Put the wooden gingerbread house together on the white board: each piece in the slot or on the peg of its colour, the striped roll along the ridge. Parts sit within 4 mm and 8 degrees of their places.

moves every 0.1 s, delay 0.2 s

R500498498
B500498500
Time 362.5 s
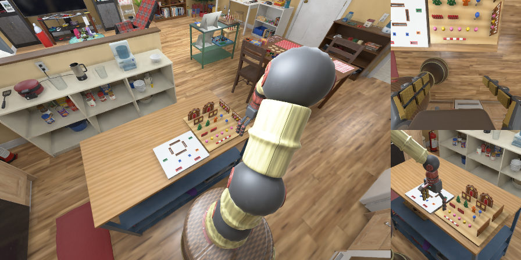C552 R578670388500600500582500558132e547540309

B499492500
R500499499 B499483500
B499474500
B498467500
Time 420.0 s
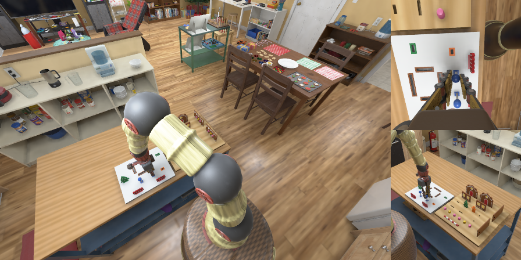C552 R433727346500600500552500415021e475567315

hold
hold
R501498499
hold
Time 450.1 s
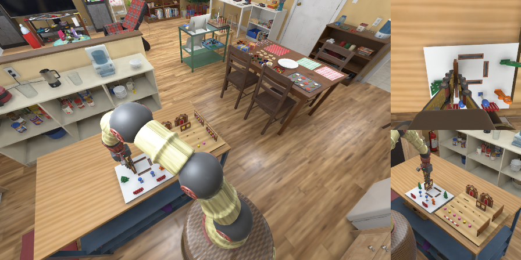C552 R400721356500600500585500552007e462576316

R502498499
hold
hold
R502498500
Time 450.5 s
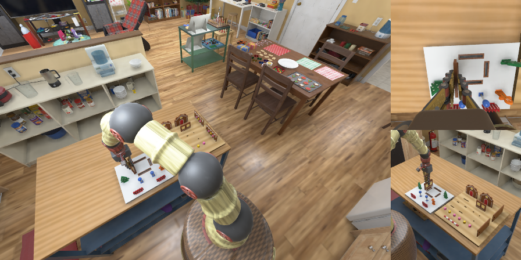C552 R399721356500600500585500552007e462576316

hold
hold
R502498500
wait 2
R502499499
R502501498
R502502498
R501501499
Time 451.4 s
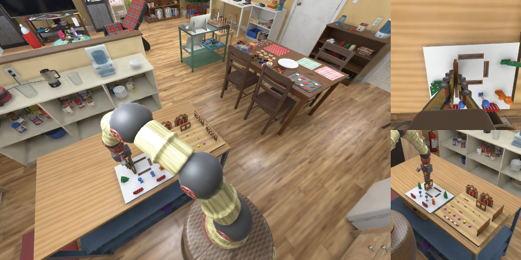C552 R400722356500600500585500552007e462576316

R501501500500499500500
R501502500
R502502500
R502502500
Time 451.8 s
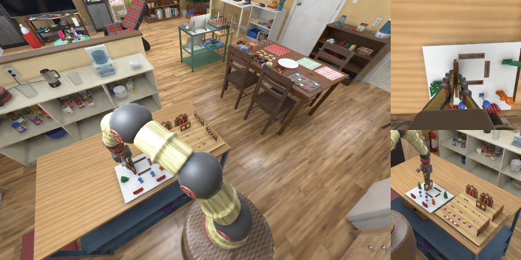C552 R400723355500600500585500553007e461577316

R502504500
R501505499
hold
hold
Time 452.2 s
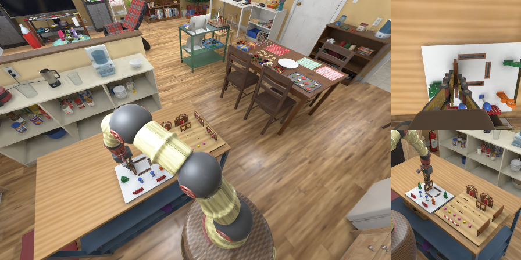C552 R400725356500600500585500553007e460579317

hold
R502498500500500500519
hold
hold
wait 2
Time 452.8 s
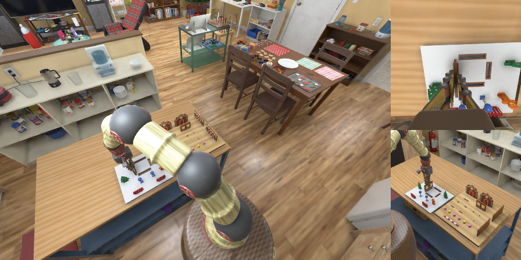C552 R400726356500600500585500553007e460579317

hold
hold
hold
hold
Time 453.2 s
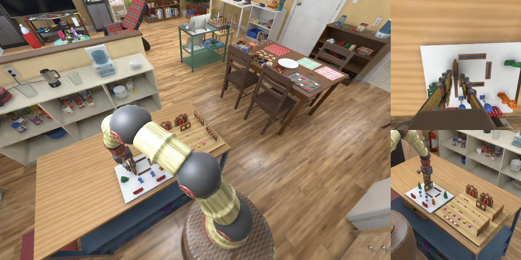C552 R400726356500600500585500553026e460579317

hold
R502491499
R502483499
R502476501
R505476503500501500500
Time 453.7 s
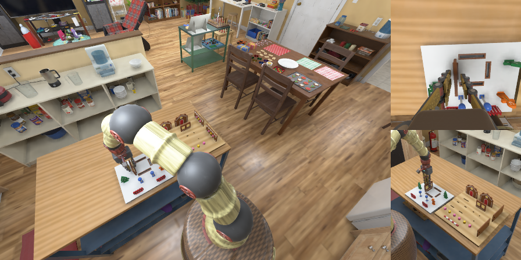C552 R400724355500600500585500553026e461578317

R512479512500505500500
R522484522500509500500
R529487531500514500500
R534490535500518500500
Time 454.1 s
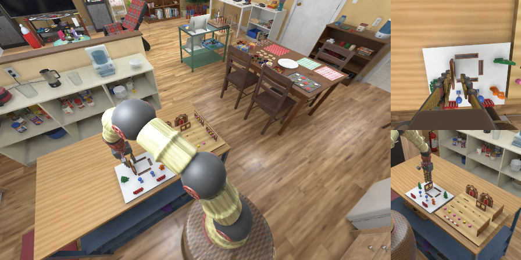C552 R403716359500600500587500549026e465573316

R536493536500519500500
R536494535500519500500
R535495535500520500500
R535496536500520499500
